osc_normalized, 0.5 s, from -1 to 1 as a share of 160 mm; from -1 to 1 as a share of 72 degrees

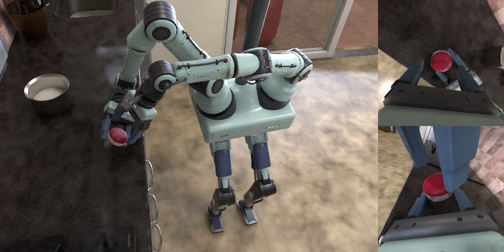R 112 -528 62, 92 -30 -26, -11 -81 57, 59. L 121 -490 119, -5 -57 -82, -88 -37 31, 83. Camera 829 -466 844, -67 17 -72, 24 97 0

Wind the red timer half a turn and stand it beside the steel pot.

[0.000, 0.000, 0.000, 0.000, 0.000, 0.000, -0.14, 0.006, 0.039, 0.060, 0.000, 0.000, 0.000, -0.99]
